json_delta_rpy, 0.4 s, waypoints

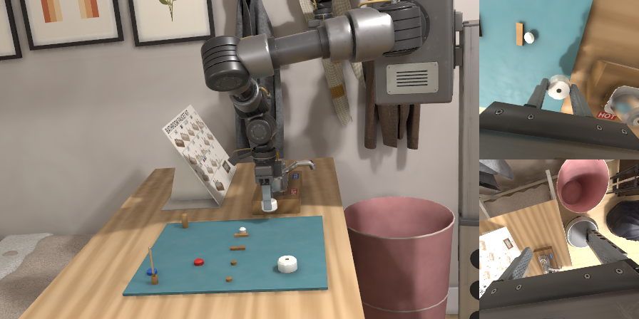R 380 -399 410, -1 0 -100, -97 -23 1, 110. L 428 190 67, 0 0 -100, 23 -97 0, 43. Base. Camera -57 1492 575, 38 -89 -26, -92 -37 -10

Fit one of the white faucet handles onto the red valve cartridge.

{"right": {"position": {"x": -0.3, "y": -1.0, "z": -0.2}}, "left": {"position": {"x": 21.7, "y": -128.4, "z": 105.3}, "rotation": {"roll": 0.1, "pitch": 0.1, "yaw": 0.0}, "grip": 0.33}, "base": {"forward": 0.2, "left": 0.0, "turn_left": 0.0}}
